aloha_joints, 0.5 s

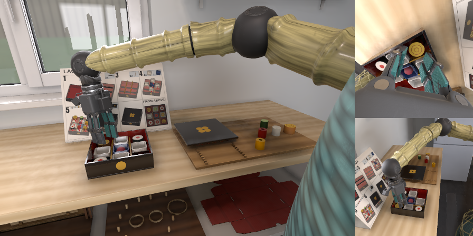R joints 109 -19 73 62 -60 -86 22, 657 414 66, -8 -10 -99, 80 -60 0, 42. Torso joints 526. Base. Camera 29 233 356, 93 -10 -36, -11 -99 -3
[1.901, -0.339, 1.277, 1.075, -1.046, -1.500, 0.387, 0.38, 0.526, 0.000, 0.000, 0.000]

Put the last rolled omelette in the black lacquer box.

[1.956, -0.238, 1.299, 1.200, -1.042, -1.493, 0.452, 0.46, 0.527, 0.000, 0.000, 0.000]
